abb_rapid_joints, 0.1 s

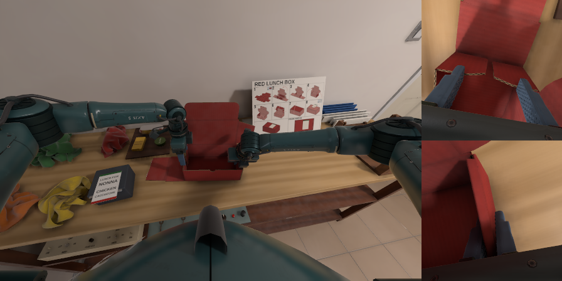R joints 82 33 -108 102 -125 64 -99, 494 -121 837, 37 2 -93, 2 -100 -1, 11. L joints 89 28 -104 88 -90 75 -28, 490 111 891, 0 -1 -100, 100 3 0, 72. Torso joints 407. Base. Head 0 44. Camera 108 0 1339, 72 0 -69, 0 -100 0
T_ROB_R: MoveAbsJ [81.9,33.5,-108.3,102.5,-125.1,63.6,-99.3], vmax, fine, tool0;
T_ROB_R: g_MoveTo 11.3;
T_ROB_L: MoveAbsJ [89.0,27.9,-103.9,88.3,-90.1,75.1,-27.8], vmax, fine, tool0;
T_ROB_L: g_MoveTo 72.3;
Set_torso [406.6];
Set_base [0.0,0.0,0.0];
Set_head [-0.1,43.9];

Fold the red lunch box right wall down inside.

T_ROB_R: MoveAbsJ [80.6,32.8,-108.8,100.4,-125.3,62.3,-100.0], vmax, fine, tool0;
T_ROB_R: g_MoveTo 8.2;
T_ROB_L: MoveAbsJ [87.5,27.0,-104.4,85.7,-89.3,75.2,-29.8], vmax, fine, tool0;
T_ROB_L: g_MoveTo 73.0;
Set_torso [405.4];
Set_base [0.0,0.1,0.0];
